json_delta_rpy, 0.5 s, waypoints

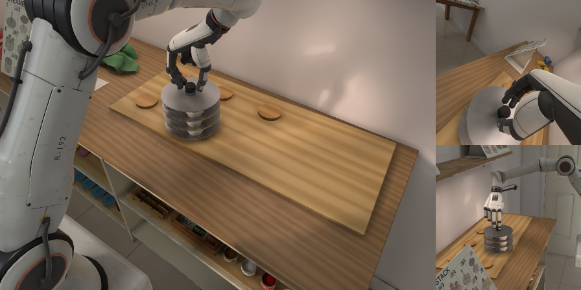R 645 136 1019, 2 0 -100, -18 98 0, 36, tips 21 38 177, 34 95 178, 8 96 178, -14 57 94, -30 56 84. Base. Camera 55 -348 1514, 60 39 -70, 55 -83 1

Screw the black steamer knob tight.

{"arm": {"position": {"x": -0.9, "y": -0.8, "z": -1.2}, "rotation": {"roll": 0.2, "pitch": 1.0, "yaw": -1.7}, "grip": 0.19, "thumb": {"thumb_x": 0.0, "thumb_y": 5.0, "thumb_z": 0.0}, "index": {"index_x": 0.0, "index_y": -5.0, "index_z": 0.0}, "middle": {"middle_x": 0.0, "middle_y": -6.0, "middle_z": 0.0}, "ring": {"ring_x": -0.1, "ring_y": -0.4, "ring_z": -0.3}, "little": {"little_x": 0.2, "little_y": 0.5, "little_z": -0.5}}, "base": {"forward": 0.0, "left": 0.1, "turn_left": 0.0}}
